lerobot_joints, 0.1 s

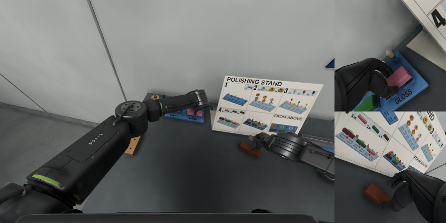R joints 94 99 -121 135 31 -68 91, 363 -416 56, 0 0 -100, 79 -61 0, 42, tips 13 12 104, 20 66 106, 5 67 106, -8 34 55, -18 33 50. L joints 76 -14 -93 51 47 -64 63, 585 -171 49, -3 3 -100, -98 21 3, 25, tips 13 -20 105, 20 -58 104, 5 -58 105, -9 -36 47, -18 -35 42. Torso joints 738. Base. Head 0 48. Camera 132 -3 557, 67 0 -74, 0 -100 0
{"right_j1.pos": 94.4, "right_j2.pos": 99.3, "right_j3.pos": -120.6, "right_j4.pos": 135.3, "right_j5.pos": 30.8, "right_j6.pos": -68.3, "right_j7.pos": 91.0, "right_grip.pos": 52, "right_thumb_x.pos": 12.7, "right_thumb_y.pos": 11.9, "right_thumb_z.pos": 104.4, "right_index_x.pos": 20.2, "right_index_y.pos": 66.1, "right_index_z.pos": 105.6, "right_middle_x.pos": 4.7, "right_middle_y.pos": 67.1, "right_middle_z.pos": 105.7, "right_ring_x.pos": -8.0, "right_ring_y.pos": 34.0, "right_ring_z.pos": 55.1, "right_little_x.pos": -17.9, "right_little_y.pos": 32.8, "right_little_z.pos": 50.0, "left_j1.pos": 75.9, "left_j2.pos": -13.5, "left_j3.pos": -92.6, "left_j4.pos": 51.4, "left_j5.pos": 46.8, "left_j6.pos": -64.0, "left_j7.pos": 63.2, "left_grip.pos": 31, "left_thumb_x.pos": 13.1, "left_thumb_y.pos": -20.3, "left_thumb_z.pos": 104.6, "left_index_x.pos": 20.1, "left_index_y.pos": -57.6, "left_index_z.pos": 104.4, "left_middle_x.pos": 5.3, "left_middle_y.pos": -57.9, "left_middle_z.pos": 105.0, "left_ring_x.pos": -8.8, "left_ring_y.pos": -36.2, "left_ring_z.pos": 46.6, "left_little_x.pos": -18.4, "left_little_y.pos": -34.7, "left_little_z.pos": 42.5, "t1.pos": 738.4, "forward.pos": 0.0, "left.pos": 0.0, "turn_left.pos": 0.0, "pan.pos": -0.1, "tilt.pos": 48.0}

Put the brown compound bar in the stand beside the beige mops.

{"right_j1.pos": 94.4, "right_j2.pos": 99.2, "right_j3.pos": -120.6, "right_j4.pos": 135.5, "right_j5.pos": 30.7, "right_j6.pos": -68.4, "right_j7.pos": 91.2, "right_grip.pos": 52, "right_thumb_x.pos": 12.7, "right_thumb_y.pos": 11.9, "right_thumb_z.pos": 104.4, "right_index_x.pos": 20.2, "right_index_y.pos": 66.1, "right_index_z.pos": 105.5, "right_middle_x.pos": 4.7, "right_middle_y.pos": 67.2, "right_middle_z.pos": 105.7, "right_ring_x.pos": -8.0, "right_ring_y.pos": 34.0, "right_ring_z.pos": 54.8, "right_little_x.pos": -17.8, "right_little_y.pos": 32.8, "right_little_z.pos": 50.1, "left_j1.pos": 76.0, "left_j2.pos": -13.2, "left_j3.pos": -92.6, "left_j4.pos": 51.9, "left_j5.pos": 46.8, "left_j6.pos": -64.2, "left_j7.pos": 63.3, "left_grip.pos": 12, "left_thumb_x.pos": 13.7, "left_thumb_y.pos": -38.5, "left_thumb_z.pos": 99.5, "left_index_x.pos": 18.7, "left_index_y.pos": -47.2, "left_index_z.pos": 101.3, "left_middle_x.pos": 4.9, "left_middle_y.pos": -49.6, "left_middle_z.pos": 102.4, "left_ring_x.pos": -8.5, "left_ring_y.pos": -35.9, "left_ring_z.pos": 46.8, "left_little_x.pos": -18.1, "left_little_y.pos": -34.7, "left_little_z.pos": 42.5, "t1.pos": 738.5, "forward.pos": 0.0, "left.pos": 0.3, "turn_left.pos": 0.0, "pan.pos": -0.1, "tilt.pos": 48.0}
